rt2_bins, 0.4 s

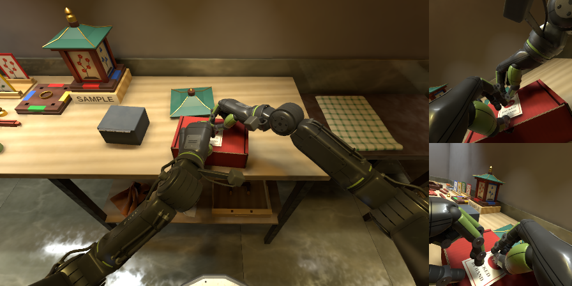R 540 6 89, 5 60 -80, 78 48 40, 0, tips 15 43 123, 24 51 126, 6 51 124, -10 41 60, -22 41 55. L 475 13 99, 58 -18 -80, -81 0 -59, 15, tips 15 -31 124, 24 -61 125, 6 -61 125, -10 -41 66, -22 -39 59. Base. Head 0 50. Camera 97 -1 539, 64 0 -77, 0 -100 0

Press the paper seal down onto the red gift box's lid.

0 128 128 128 128 128 128 254 128 128 128 128 128 128 128 128 128 128 128 128 128 128 128 140 162 130 128 128 128 217 128 128 128 128 128 128 128 128 128 128 128 128 128 128 128 128 128 128 128 128
